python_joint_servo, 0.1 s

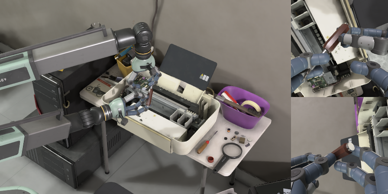R joints -36 70 164 -135 -29 -39, 727 223 705, 96 28 3, 2 4 -100, 8, tips 0 -14 144, 12 24 150, -12 -2 140. L joints 8 98 264 1 -97 11, 727 259 743, 2 -2 -100, -95 -32 -1, 35, tips 0 25 130, 12 -22 130, -12 -33 133. Torso joints 386. Camera 531 -1146 1964, 11 74 -67, 99 -14 0
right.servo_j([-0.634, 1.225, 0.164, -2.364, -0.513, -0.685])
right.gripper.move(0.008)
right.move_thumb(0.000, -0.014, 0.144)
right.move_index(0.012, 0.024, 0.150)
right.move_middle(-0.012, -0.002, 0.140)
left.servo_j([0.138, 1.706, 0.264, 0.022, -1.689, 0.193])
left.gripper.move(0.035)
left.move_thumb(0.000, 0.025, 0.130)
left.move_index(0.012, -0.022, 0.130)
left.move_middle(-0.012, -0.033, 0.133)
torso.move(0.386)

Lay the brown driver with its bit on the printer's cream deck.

right.servo_j([-0.635, 1.230, 0.166, -2.345, -0.491, -0.725])
right.gripper.move(0.000)
right.move_thumb(0.000, 0.008, 0.134)
right.move_index(0.012, -0.014, 0.130)
right.move_middle(-0.012, -0.007, 0.138)
left.servo_j([0.127, 1.706, 0.262, 0.016, -1.688, 0.186])
left.gripper.move(0.029)
left.move_index(0.012, -0.025, 0.132)
left.move_middle(-0.012, -0.017, 0.128)
